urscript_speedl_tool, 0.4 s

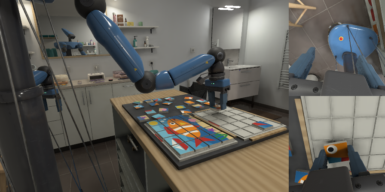R 323 247 709, 8 100 -3, 51 -7 -86, 47. L -572 291 931, 0 100 0, 97 0 -25, 94. Base. Camera 1172, -1 25 97, 100 6 0

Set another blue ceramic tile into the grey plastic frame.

speedl(in_tool([-0.019, 0.039, 0.016, -0.02, 0.01, 0.35]), a=5) # right
rq_move(158) # right
speedl(in_tool([0.000, 0.000, 0.000, 0.00, 0.00, 0.00]), a=5) # left
rq_move(0) # left
set_base([0.000, 0.000, 0.000])
